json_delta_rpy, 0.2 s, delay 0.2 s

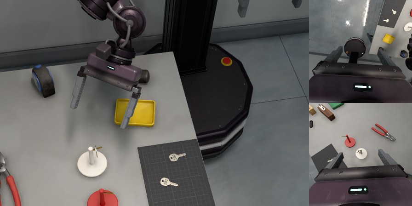R 546 -461 158, 54 -45 -71, -62 -78 2, 110. L 504 -92 361, 0 0 -100, 0 -100 0, 110. Camera 1167 -551 1097, -54 19 -82, 26 96 4

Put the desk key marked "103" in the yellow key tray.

{"right": {"position": {"x": -1.4, "y": 8.7, "z": -0.3}, "rotation": {"roll": 0.1, "pitch": 0.1, "yaw": -3.4}}}
